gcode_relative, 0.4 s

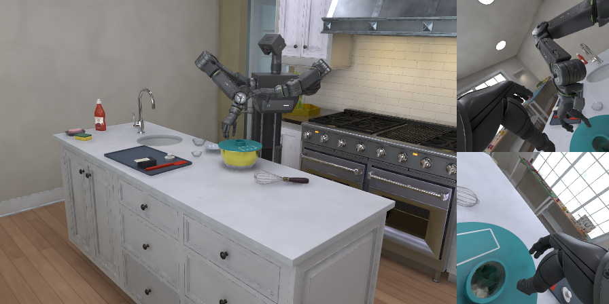R 412 -344 174, -4 -3 -100, 72 -70 -1, 49, tips 13 8 105, 20 69 105, 5 69 105, -8 34 55, -18 33 50. L 476 -223 357, -17 -56 -81, 23 78 -59, 81, tips 13 11 103, 18 -89 104, 3 -90 105, -10 -89 102, -24 -88 86. Base. Camera 2445 -728 711, -94 17 -29, 18 98 2

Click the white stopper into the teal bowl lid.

T1 G91 G1 X-18.4 Y-102.3 Z-23.8 A0.3 B-0.5 C5.7 S33.3
T1 M100 (thumb) 0.1 9.3 -0.7
T1 M100 (index) -1.1 -7.9 0.0
T1 M100 (middle) 0.0 -4.3 -0.9
T1 M100 (ring) 0.1 0.1 -1.4
T1 M100 (little) 0.5 0.0 -1.4
T2 G91 G1 X-0.2 Y0.0 Z0.1
